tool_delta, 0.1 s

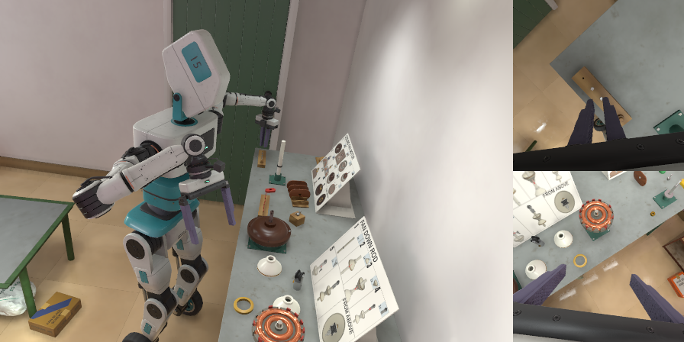R -46 704 894, 30 91 -28, -71 3 -70, 128. L 148 929 2014, 0 100 -1, 81 0 -59, 18. Base. Camera 1024, 5 48 87, 99 -11 0

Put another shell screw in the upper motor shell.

R500500500 L514491505500501497500 B500500500
